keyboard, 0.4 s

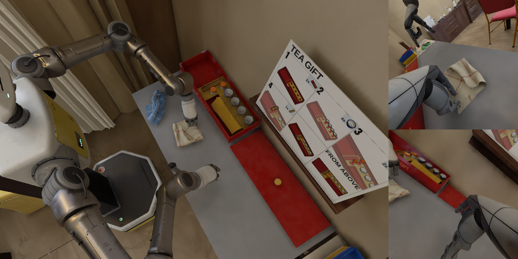R -12 1036 223, 0 100 0, 87 0 49, 73, tips 9 -10 133, 16 112 134, 6 47 81, -11 43 72. L -97 1152 539, 0 100 0, -24 0 97, 5, tips 16 -36 134, 17 -67 135, 7 -47 80, -11 -43 72. Base. Camera 1169, -6 92 39, 100 6 0

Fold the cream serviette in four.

R> x1 L> f1 w1 x5 thumb 1 -14 -4 index 2 14 -4 middle 0 0 -4 ring 0 0 -5
